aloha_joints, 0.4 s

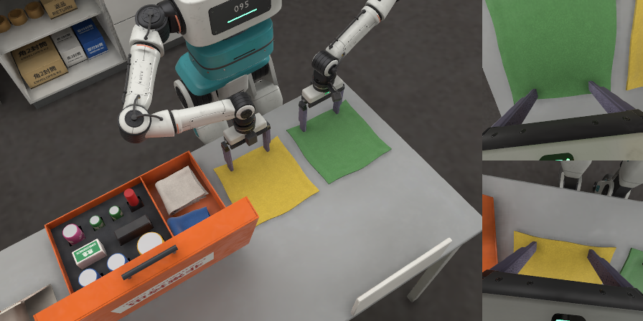R joints 72 40 -95 118 -111 82 80, 360 -134 16, 1 0 -100, 0 100 0, 128. L joints 90 39 -117 119 76 -67 83, 359 153 16, 1 0 -100, 0 -100 0, 128. Torso joints 338. Base. Camera 1114 -496 1253, -51 22 -83, 51 86 -8
[1.579, 0.680, -2.035, 2.076, 1.332, -1.169, 1.447, 1.00, 1.257, 0.691, -1.663, 2.054, -1.930, 1.427, 1.400, 1.00, 0.338, 0.000, 0.000, 0.000]

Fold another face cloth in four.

[1.607, 0.693, -2.013, 2.096, 1.374, -1.198, 1.437, 1.00, 1.282, 0.700, -1.640, 2.075, -1.891, 1.455, 1.401, 1.00, 0.338, 0.000, 0.000, 0.000]
